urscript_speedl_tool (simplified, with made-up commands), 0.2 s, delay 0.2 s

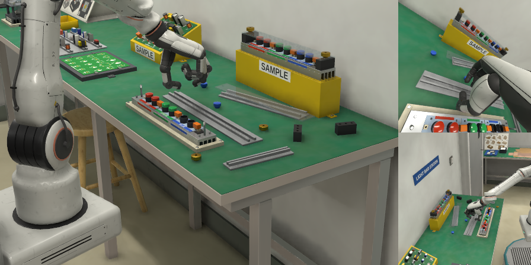R -51 624 1781, 4 100 -1, 96 -3 28, 17, tips 24 39 155, 24 94 157, 8 62 105, -14 57 94, -31 56 84. Base. Camera 688, -1 39 92, 100 3 0

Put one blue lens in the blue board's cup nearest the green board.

speedl(in_tool([0.208, 0.127, 0.026, 0.00, 0.05, -0.03]), a=5)
rq_move(223)
set_thumb([0.000, 0.000, 0.000])
set_index([0.000, 0.000, 0.000])
set_middle([0.000, 0.000, 0.000])
set_ring([0.000, 0.000, 0.000])
set_little([0.000, 0.000, 0.000])
set_base([0.000, 0.000, 0.00])
